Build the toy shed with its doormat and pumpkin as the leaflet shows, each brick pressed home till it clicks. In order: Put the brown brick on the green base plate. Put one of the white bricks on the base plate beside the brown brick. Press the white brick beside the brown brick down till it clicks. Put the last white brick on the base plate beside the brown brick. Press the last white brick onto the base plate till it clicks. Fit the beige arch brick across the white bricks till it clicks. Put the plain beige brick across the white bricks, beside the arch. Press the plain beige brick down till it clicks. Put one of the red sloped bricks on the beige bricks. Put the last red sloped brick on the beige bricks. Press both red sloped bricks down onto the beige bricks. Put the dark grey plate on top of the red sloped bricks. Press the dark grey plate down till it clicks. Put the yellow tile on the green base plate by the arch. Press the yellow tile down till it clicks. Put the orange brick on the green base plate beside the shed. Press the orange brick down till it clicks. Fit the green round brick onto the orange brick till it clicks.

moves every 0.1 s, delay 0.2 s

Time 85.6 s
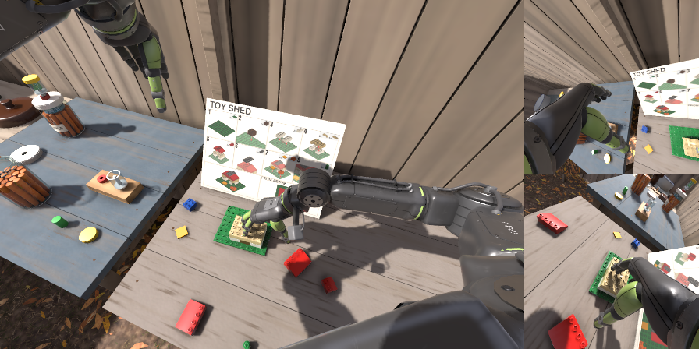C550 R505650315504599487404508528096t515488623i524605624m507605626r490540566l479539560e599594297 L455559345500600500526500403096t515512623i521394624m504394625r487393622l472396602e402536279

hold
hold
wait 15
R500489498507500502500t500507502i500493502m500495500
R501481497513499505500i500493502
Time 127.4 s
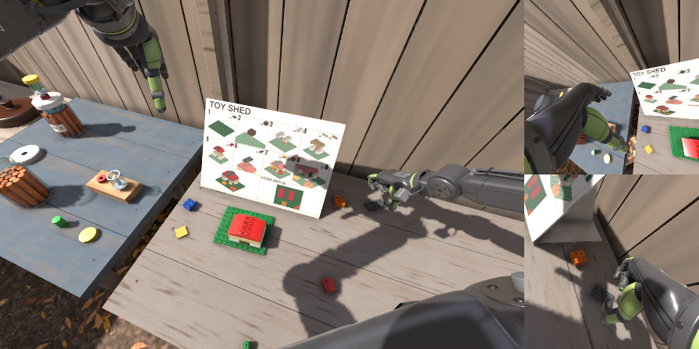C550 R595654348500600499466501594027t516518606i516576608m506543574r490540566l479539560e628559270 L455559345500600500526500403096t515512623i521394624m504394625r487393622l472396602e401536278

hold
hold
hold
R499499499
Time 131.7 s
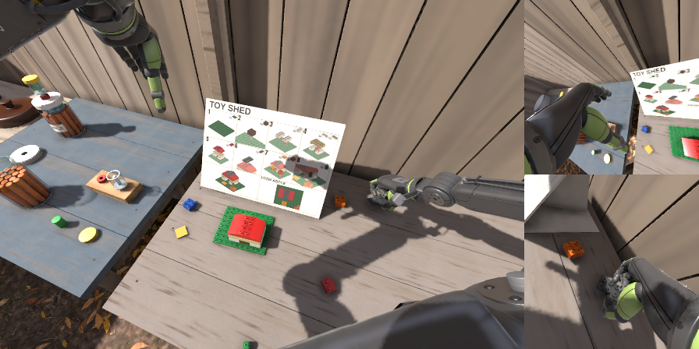C550 R597657349500600500469500595015t517525607i517567608m506543566r490540558l479540553e627561271 L455559345500600500526500403096t515512623i521394624m504394625r487393622l472396602e401536278

R487452495499489500500m500501498r500501499l500501499
R474457493499488500500
R461468490500487501500
R453483487500488501500m500501499r499502499l500501499
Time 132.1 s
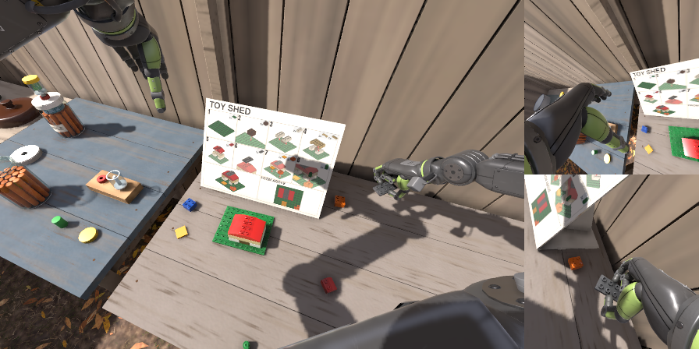C550 R593640348500600499456500590016t517525607i517567608m506544564r490541557l478541552e629554267 L455559345500600500526500403096t515512623i521394624m504394625r487393622l472396602e401536278

R450494486499488500500
R449500486499488500500
R449502487499488501500
R448503486500488501500
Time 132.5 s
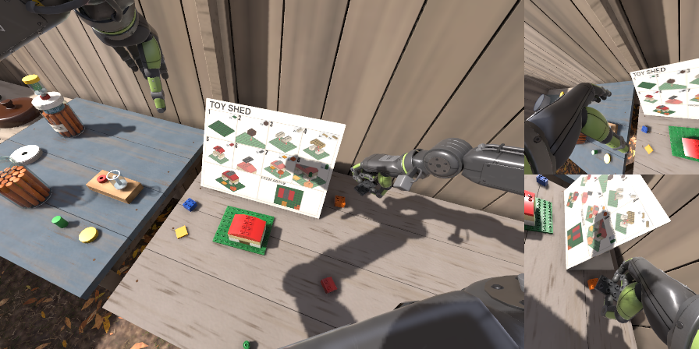C550 R572634343500600498440501580016t517525607i517567608m506545563r490543556l478542551e629554268 L455559345500600500526500403096t515512623i521394624m504394625r487393622l472396602e401536279

R448503486500488500500e491521521
R448502486500489500500e487522524
R448501486500489501500
R449504485499488500500
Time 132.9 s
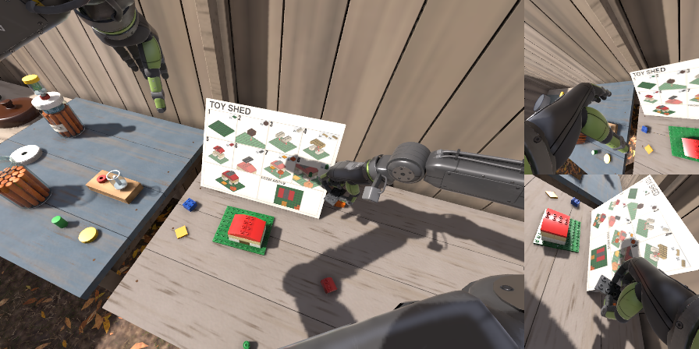C550 R550636337500600498426501568016t517525607i517567608m506545563r490543556l478542551e625564276 L455559345500600500526500403096t515512623i521394624m504394625r487393622l472396602e401536279

R449503486499488500500
R449502486499488500500
R449502486500488500500
R451503487500489500500
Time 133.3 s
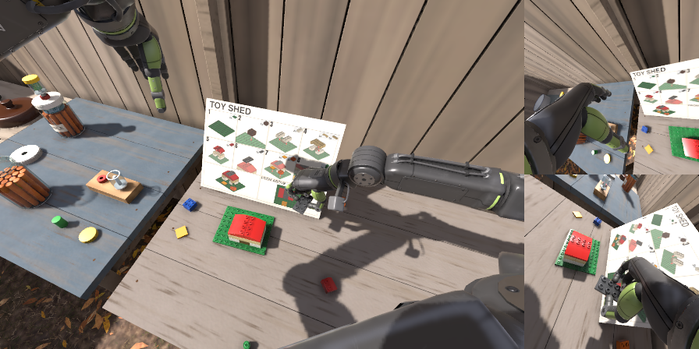C550 R525638331500600496414502551016t517525607i517567608m506545563r490543556l478542551e614578290 L455559345500600500526500403096t515512623i521394624m504394625r487393622l472396602e402536278

R454503487500490501500
R459503489500491501500
R464504490500492500500
R470505491500493500500e475509514
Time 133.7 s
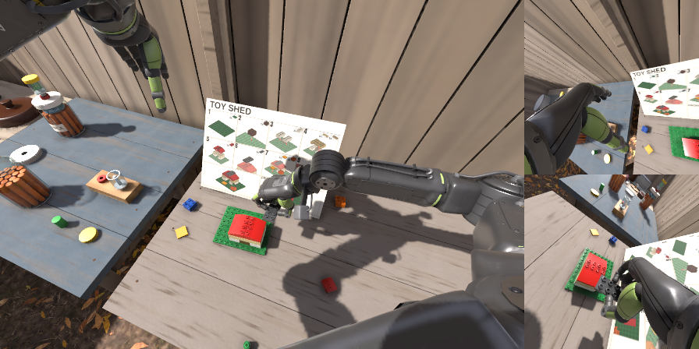C550 R507639326500600496408502539016t517525607i517567608m506545563r490543556l478542551e604586297 L455559345500600500526500403096t515512623i521394624m504394625r487393622l472396602e402536278

R476506493500494500500
R484507495500495500500
R490508496500496500500
R494506497
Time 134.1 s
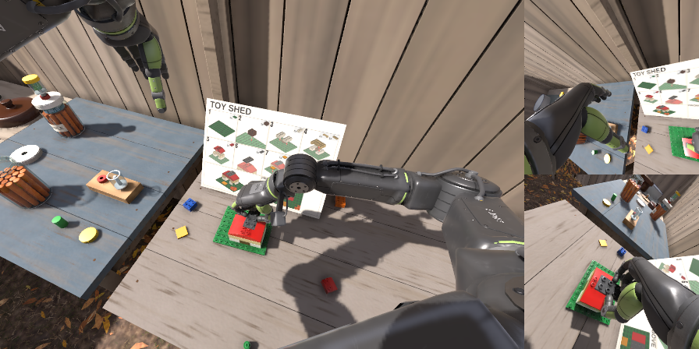C550 R495642323501600496404502529016t517525607i517567608m506545563r490543556l478542551e593591304 L455559345500600500526500403096t515512623i521394624m504394625r487393622l472396602e402536278

R496503498500499501500
R498501498
hold
R500500499
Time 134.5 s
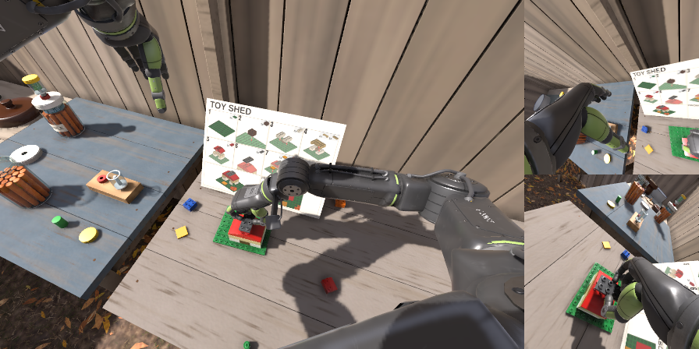C550 R492645322501600496403502526016t517525607i517567608m506545563r490543556l478542551e589593304 L455559345500600500526500403096t515512623i521394624m504394625r487393622l472396602e402536278

hold
Rt499512494i502488495
hold
hold
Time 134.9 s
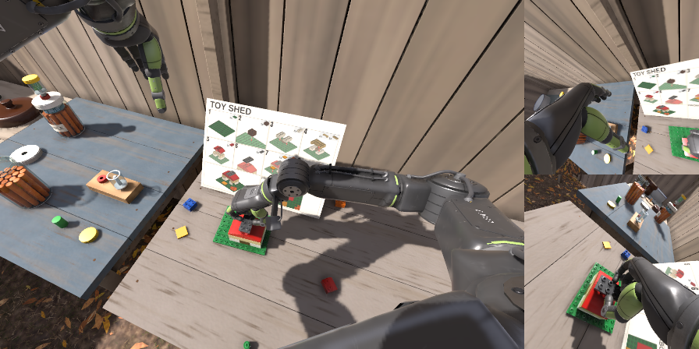C550 R492645322501600496403502526016t517525607i517567608m506545563r490543556l478542551e590593304 L455559345500600500526500403096t515512623i521394624m504394625r487393622l472396602e402536278

hold
hold
R501499500
hold
hold
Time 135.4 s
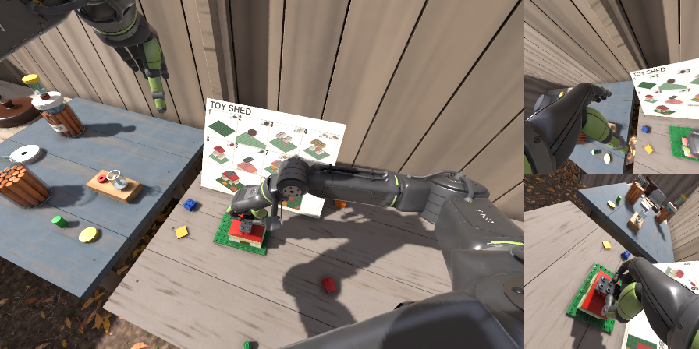C550 R492645322501600496403502526016t516525607i517567608m506545563r490543556l478542551e590593304 L455559345500600500526500403096t515512623i521394624m504394625r487393622l472396602e402536278

hold
R499506499498500501500
R499513499497501502500
R499512500
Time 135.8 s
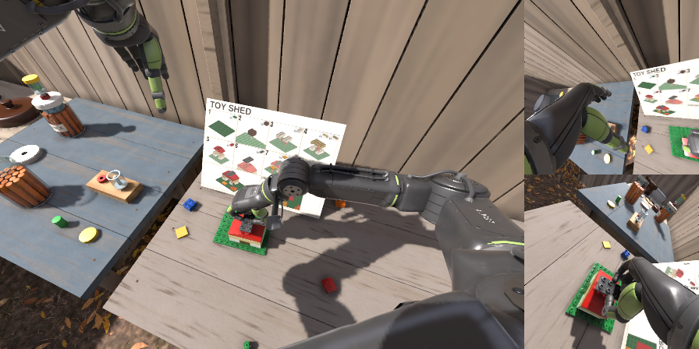C550 R492646323500600495403502526016t516525607i517567609m506545563r490543556l478542551e590593304 L455559345500600500526500403096t515512623i521394624m504394625r487393622l472396602e402536278

R499507501
R498503501
R499502500
R499502500
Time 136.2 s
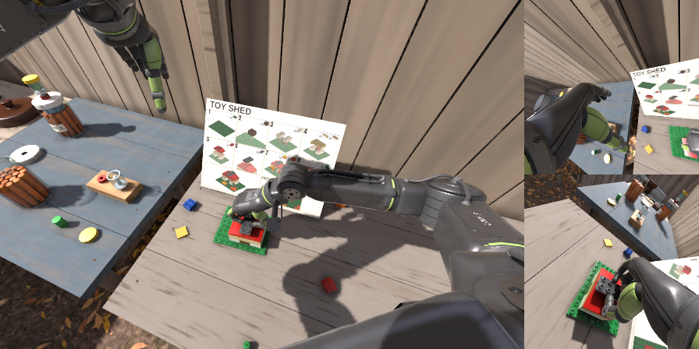C550 R492651323499600493404501527016t516525607i517567609m506545563r490543556l478542551e589595303 L455559345500600500526500403096t515512623i521394624m504394625r487393622l472396602e402536278

R499501500
R499501500
R500501500
hold
hold
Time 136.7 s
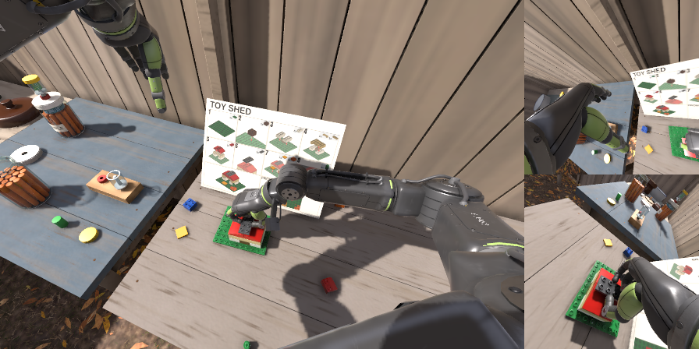C550 R491651324499600493404501527016t516525607i517567608m506545563r490543556l478542551e588596303 L455559345500600500526500403096t515512623i521394624m504394625r487393622l472396602e402536279

R501500499
R501499499500501500500
R500499498
R499500497
R499500498
R499500500
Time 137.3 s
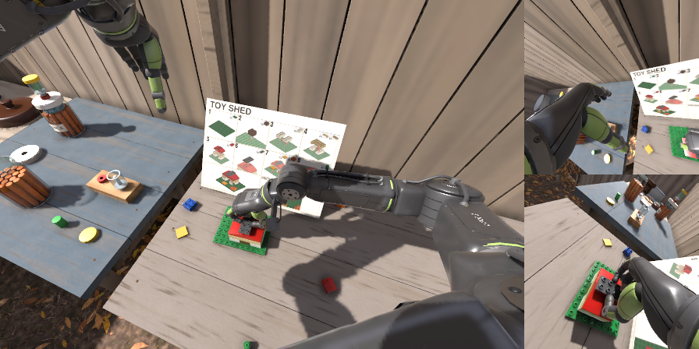C550 R491651323498600493404500527016t516525607i517567608m506545563r490543556l478542551e589596303 L455559345500600500526500403096t515512623i521394624m504394625r487393622l472396602e402536278

R500500500
R501500498
hold
R500500499
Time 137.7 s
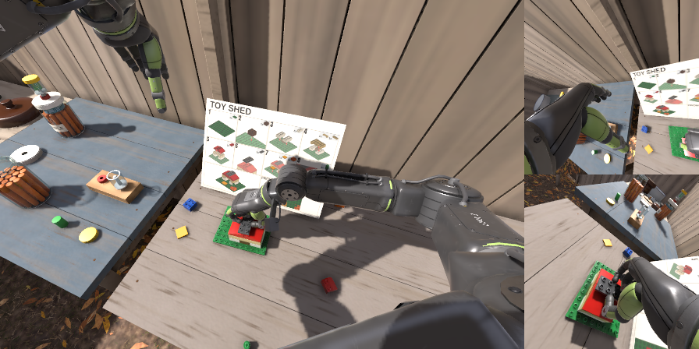C550 R491651323498600493404500527016t516525607i517567608m506545563r490543556l478542551e588596303 L455559345500600500526500403096t515512623i521394624m504394625r487393622l472396602e402536279

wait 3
R500499499
R500499498
R499500498
R500500497
R501500497
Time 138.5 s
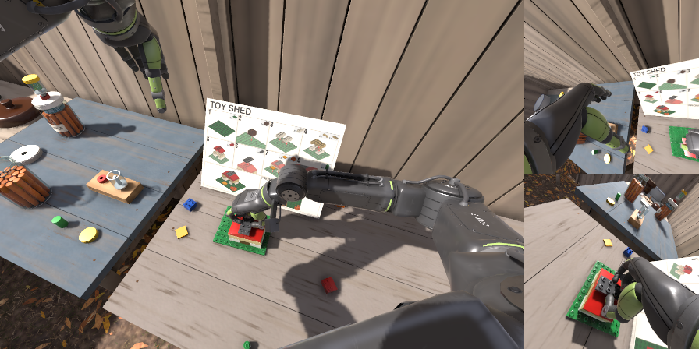C550 R491651323498600493404500527016t516525607i517567608m506545563r490543556l478542551e589596303 L455559345500600500526500403096t515512623i521394624m504394625r487393622l472396602e402536278

R502500499
R502499501
R501499502
R499499502t501511495
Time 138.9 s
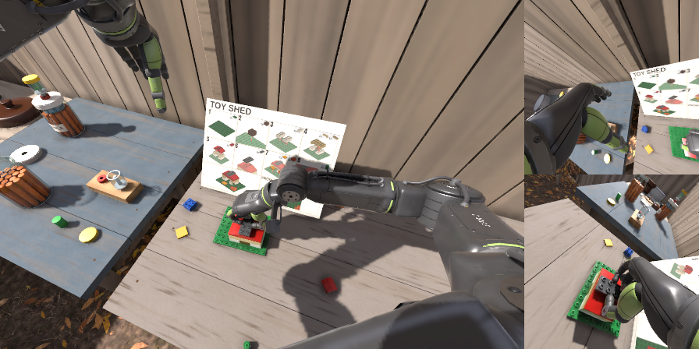C550 R492651323498600493404500527016t516525607i517567609m506545563r490543556l478542551e589596303 L455559345500600500526500403096t515512623i521394624m504394625r487393622l472396602e402536278

R497499500
R497499498
R498500496
R500500495
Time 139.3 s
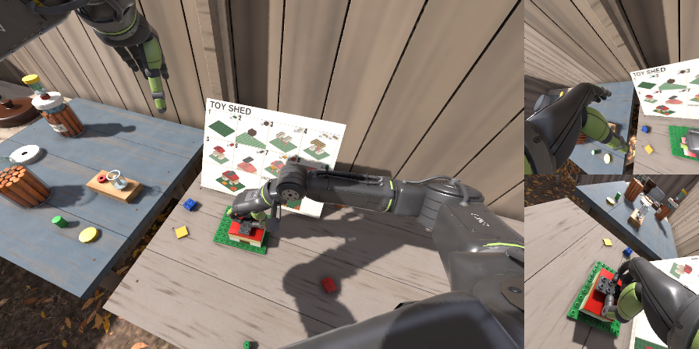C550 R491651323498600493404500527016t516525607i517567609m506545563r490543556l478542551e589596303 L455559345500600500526500403096t515512623i521394624m504394625r487393622l472396602e402536278

R501500497
R501500500
R501500501
hold
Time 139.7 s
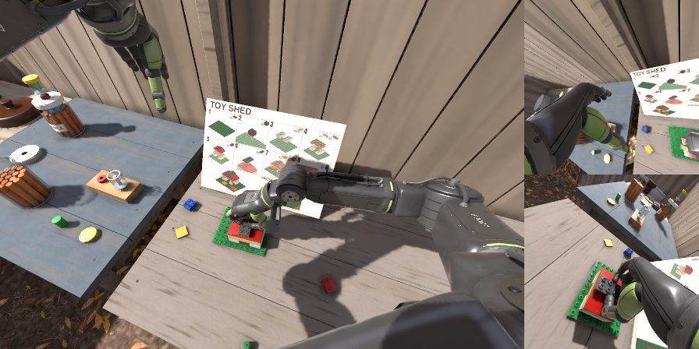C550 R491651322498600493404500527016t516525607i517567608m506545563r490543556l478542551e589596303 L455559345500600500526500403096t515512623i521394624m504394625r487393622l472396602e402536278

hold
R500499499500500499500t500506498i501493497
Rt499500500i500499500
R499498499t500498500i500502500
R499496499t500495501i500504500
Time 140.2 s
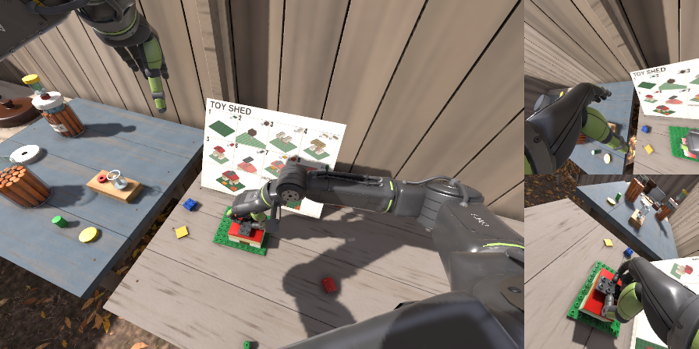C550 R491651323499600493404501527016t516525607i517567608m506545563r490543556l478542551e589596303 L455559345500600500526500403096t515512623i521394624m504394625r487393622l472396602e402536279

R499492498503499497500t499493500i499508500m500499503r500499502l500499501
R500489499506499494500t500496499i499506499m500499506r501497503l501498505
R500491499505500495500i499503499r500499505l500499504
Ri500500499m500500506r500499503l501498504
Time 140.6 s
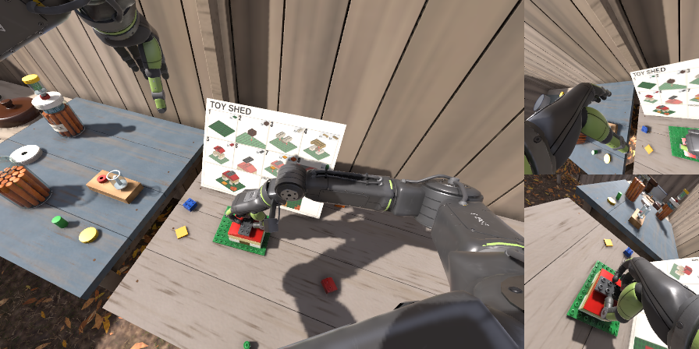C550 R491650323501600494404503527022t516521607i517571609m506545563r490543556l478542551e588596304 L455559345500600500526500403096t515512623i521394624m504394625r487393622l472396602e402536278

Rt500501500m500500506r500501505l501499504
Rt500501500r500499505l501499504
Rt501505500i501494500m500500503r500499505l500500504
Rt502511500i502488500l500500502
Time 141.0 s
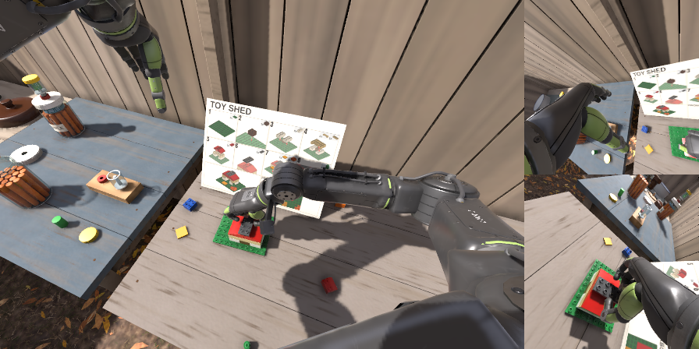C550 R492648323506600499404506527025t516519606i516574607m506544572r490541562l479539557e587595305 L455559345500600500526500403096t515512623i521394624m504394625r487393622l472396602e402536278

Ri501488500
Ri501495500
Rt500505500i500496500
Rt499497500i500497499
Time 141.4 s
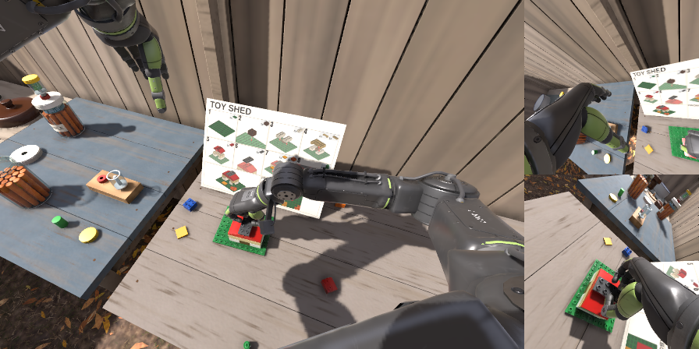C550 R492648323506600499404506527011t517528606i518564608m506544574r490540566l479539560e587595305 L455559345500600500526500403096t515512623i521394624m504394625r487393622l472396602e402536278

Rt500503497i502489495m500500498r500501498l500500498
Rt500501500i500499500m500500501r500501500l501500500
Rm500500501
Rt501503499i500500501m500500501r500500501l501500500
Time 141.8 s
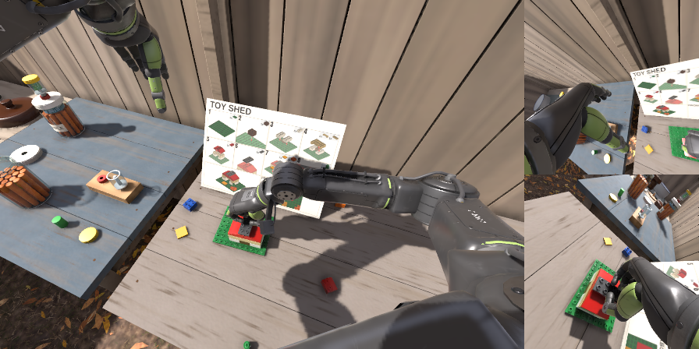C550 R492648323506600499404506527004t517531605i519556605m506544573r490540565l478539559e587595305 L455559345500600500526500403096t515512623i521394624m504394625r487393622l472396602e402536278

R500500499t500501500i499502501l500500501
R500503499i500502501
R500506499
R500508498t500499501
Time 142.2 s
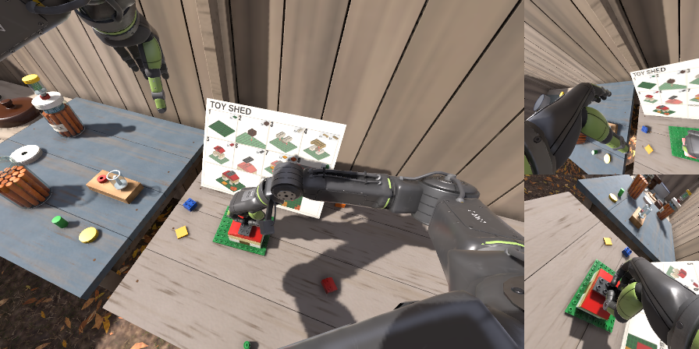C550 R492648323506600499404506527002t518534605i518559607m507544574r490541566l479539560e587595304 L455559345500600500526500403096t515512623i521394624m504394625r487393622l472396602e402536278

R502510497
R502510496i499502502l500500499
R502510497
Ri499502503
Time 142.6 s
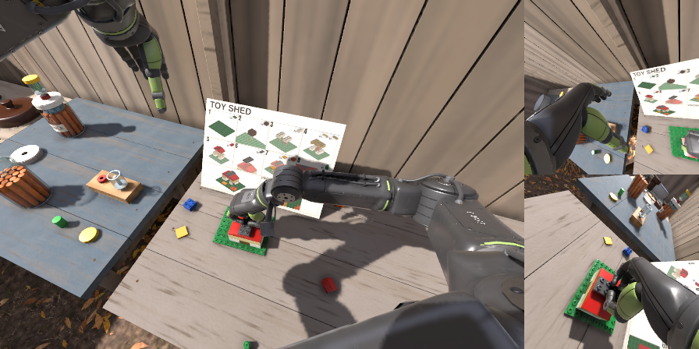C550 R491650323504600499404505527002t518534605i519559606m507544574r490541566l479539560e587596304 L455559345500600500526501403096t515512623i521394624m504394625r487393622l472396602e402536279

Rt500498503
Ri499503504
R503509497
R503510497t500498503i499504504
R503514496t500497504i499504505
R504517496i498505505
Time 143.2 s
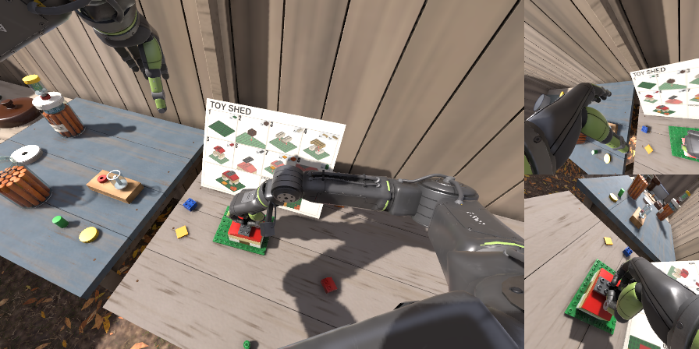C550 R491650323504600499404504527002t517534605i518559606m507544574r490541566l479539559e587596304 L455559345500600500526500403096t515512623i521394624m504394625r487393622l472396602e402536279

R504517495500500501500
R504516495500500504500t500497504i498506506
R504516495501500505500i498507506
R504516495501500505500t500497505i498507506
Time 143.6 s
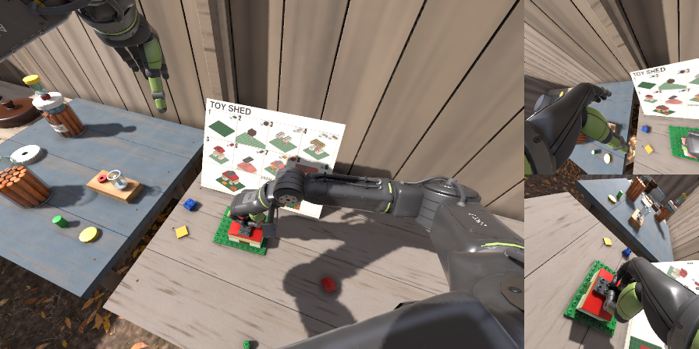C550 R491651324500600500404500527002t517534605i519559606m507544574r490541566l479539559e588596304 L455559345500600501526501403096t515512623i521394624m504394625r487393622l472396602e402536279

Rt500496505i498507506
R503516496500500499500i498507506
Rt500494506
Ri498507506
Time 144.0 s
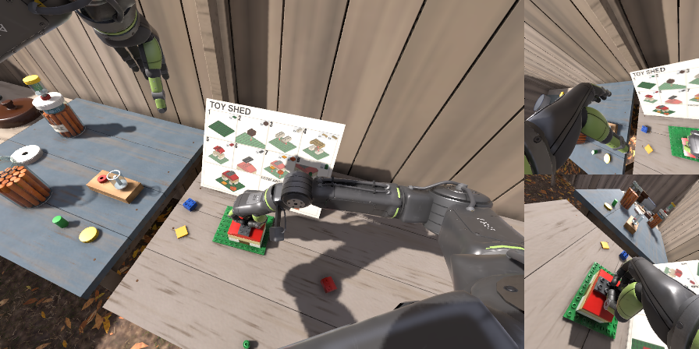C550 R491651324493600502404492527001t517535605i518560607m507544574r490541566l479539559e591597301 L455559345500600500526501403096t515512623i521394624m504394625r487393622l472396602e401536279

hold
Rt501493506
Rt501492507i498508506
hold
R502517496
R502517496498501495500t501491507
R502517496497501492500i498509506
R502517496497500490500t501490507
R502517496498500490500t501490507
